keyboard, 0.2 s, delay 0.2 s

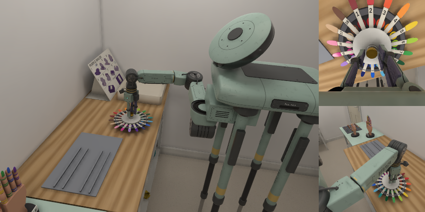R -124 774 1240, 0 100 0, 50 0 86, 36. Base. Camera 853, 3 50 87, 100 -7 0

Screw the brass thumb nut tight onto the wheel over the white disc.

> q23
